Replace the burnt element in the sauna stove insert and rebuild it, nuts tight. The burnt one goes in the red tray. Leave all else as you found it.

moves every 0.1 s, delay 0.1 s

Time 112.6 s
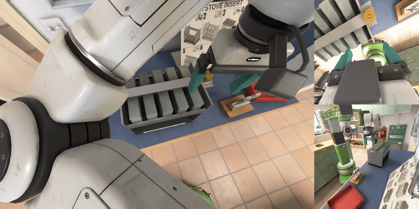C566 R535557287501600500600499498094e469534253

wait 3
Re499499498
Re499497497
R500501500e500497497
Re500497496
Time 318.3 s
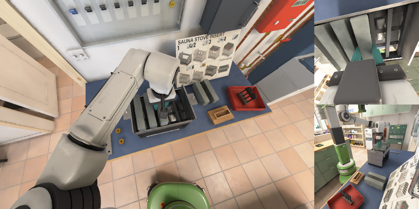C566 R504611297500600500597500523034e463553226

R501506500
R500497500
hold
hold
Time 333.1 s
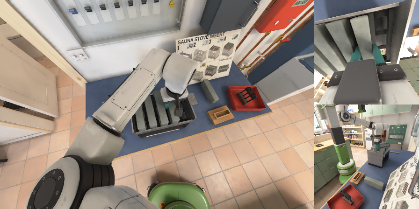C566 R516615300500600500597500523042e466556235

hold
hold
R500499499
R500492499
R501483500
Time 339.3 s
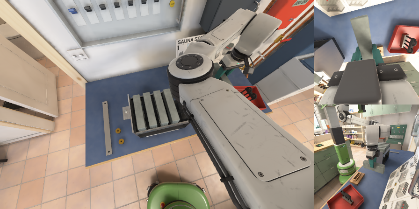C566 R583610340500600500597500526034e520551290

R468461478500501500500e462485487
R464467476e460488483
R461471474e459491479
R458477472e459494475
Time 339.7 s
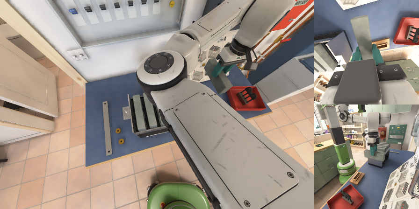C566 R568596331500600500597500525034e504546284

R457481471e459496471
R457486471500501500500e457487468
R456489470e459482466
R455492469e461489461
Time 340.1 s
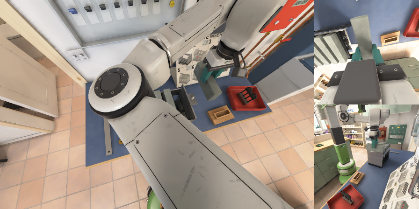C566 R550590318500600501597500524034e486542272

R456495470e465497458
R459506472499501500500e469503457
R465517476e476510460
R478529485e488516473
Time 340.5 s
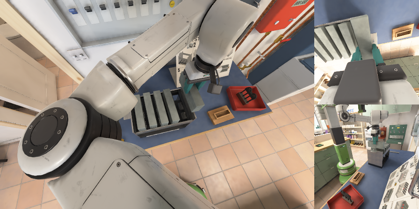C566 R532592306500600500597500523034e471541255

R491535494e497519485
R499530499e501518493
R500518500e501510497
R500506500e500503499
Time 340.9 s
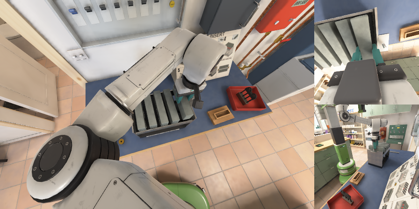C566 R529606303500600500597500523034e469549246

R500500500e499500499
Re499499499
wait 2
R500499499
R500501499
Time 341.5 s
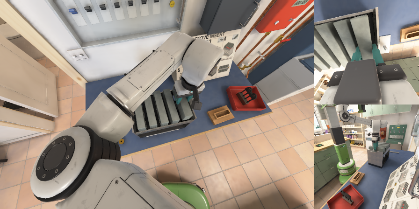C566 R529608303500600500597500523034e469550246

R500502500
R500502500
R500503500
R500503499
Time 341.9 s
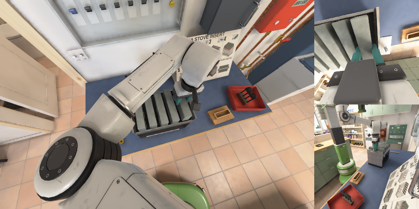C566 R528610303500600500597500523034e469551246

R500502499
R501502500
R501502500
R500503500
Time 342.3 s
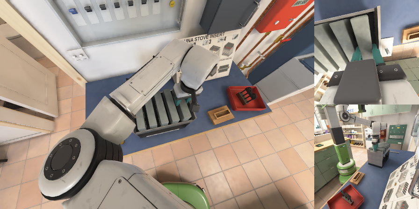C566 R528612303500600500597500523034e470553246

R500503500
R500502500
R500501499
R500500499
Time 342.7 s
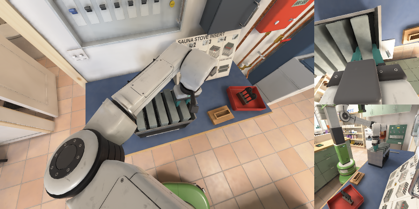C566 R529615303500600500597500523034e470554245

R500499499500500500500
hold
hold
R500497500
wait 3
R500500500500500500510
R500500500500500500505
hold
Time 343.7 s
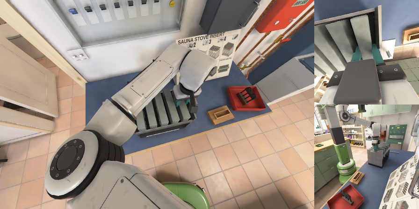C566 R529615303500600500597500523034e470555245

hold
R500498499
R500490499
R499481499
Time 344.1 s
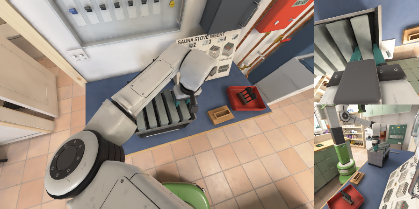C566 R529614303500600500597500523039e470555245

R491474498
R481471496
R466475494
R453483492500499500503e482483467
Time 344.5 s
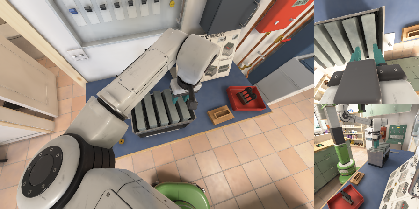C566 R523603302500600500597500523039e467549243

R446490491
R445493491
R445495491
R445497491e492493468
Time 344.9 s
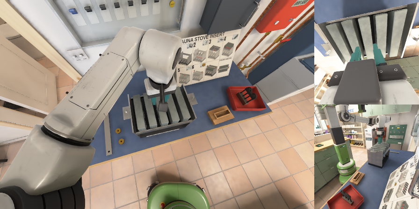C566 R500599298500600500597500524041e461544228

R445498491e494491473
R445498491500499500500e495492474
R445499491e497495479
R446500491e498496483
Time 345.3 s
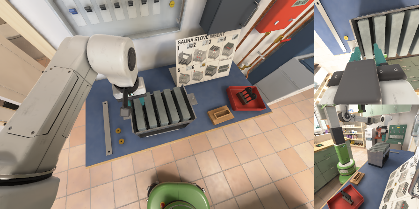C566 R476598294501600500597499525042e458541215

R446500491500500501503e498494485
R445501491500499501500
R446506491
R447512491500499500504
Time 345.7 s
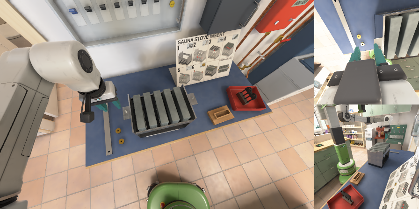C566 R452599290500600500597500526042e457539208

R450520492e501506502
R454528494e502508505
R463537495e503514509
R471544495e505520510
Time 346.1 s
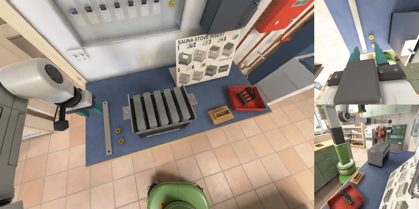C566 R431609286501600500597499526046e458542208

R480547497500499501503e506522511
R488547499e507522512
R495538500
R499525501
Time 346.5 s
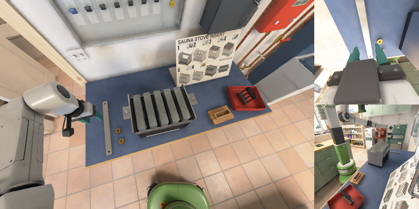C566 R423629285501600500596499527049e460551213

R500512501
R501504500
hold
R500500500
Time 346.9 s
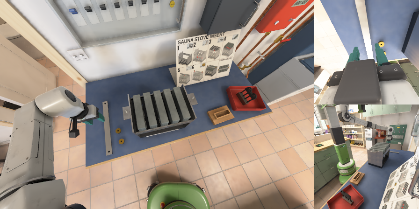C566 R423634285500600500596500527049e461554215

hold
hold
hold
R501510500
R500522500
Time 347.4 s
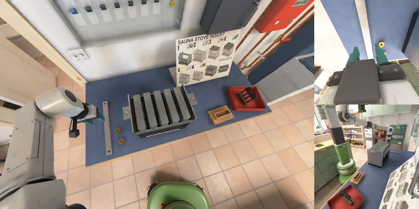C566 R423634285500600500596500527049e461554215

R500532500
R500536500
R500539500
R500537501
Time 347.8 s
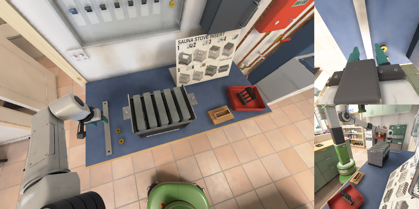C566 R423646285500600500596500527049e464561219

R500531500
R500523500
R500515500
R500508500
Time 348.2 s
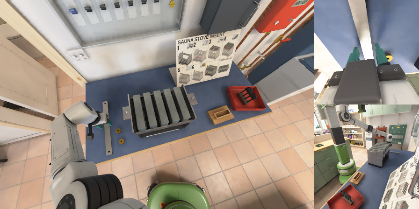C566 R423660285500600500596500527049e469567226

R500503500
R500501500
hold
R501500500500500500471
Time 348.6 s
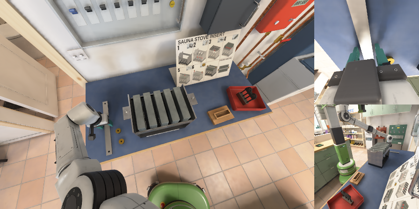C566 R423662285500600500596500527049e470568227

hold
hold
hold
hold
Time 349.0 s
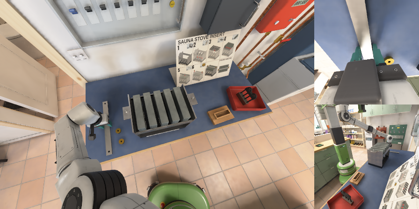C566 R423662285500600500596500527032e470568227

R500499500
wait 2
R500488500e494492493
R500474500e489486486
R500459500e486481480
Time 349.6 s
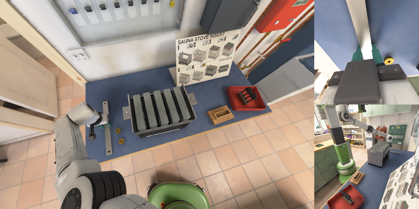C566 R423661285500600500596500527032e469567226

R502449500e485478478
R504443500e485474478
R506440501e486472481
R511440502e488473483
